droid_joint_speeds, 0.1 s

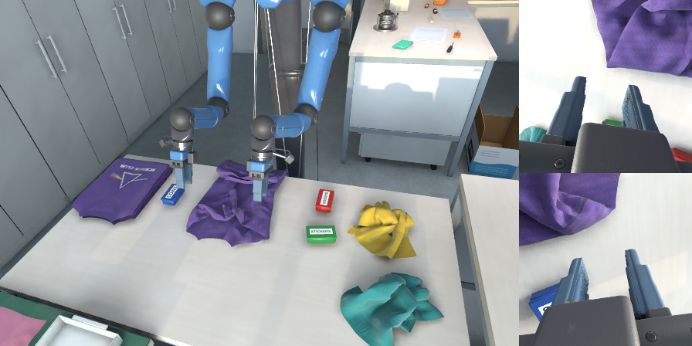R joints -5 24 95 -2 -97 -86, 640 -175 960, 37 0 -93, 93 1 37, 40. L joints -13 25 93 -5 -97 -78, 638 105 960, 37 0 -93, -93 0 -37, 39. Torso joints 697. Base. Camera 1394 421 1713, -72 -30 -63, -32 94 -8

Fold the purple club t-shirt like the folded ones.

[0.00, 0.01, -0.02, 0.00, 0.01, 0.00, 0.58, 0.00, 0.01, -0.02, 0.00, 0.01, 0.00, 0.58, 0.000, 0.032, 0.000, 0.00]
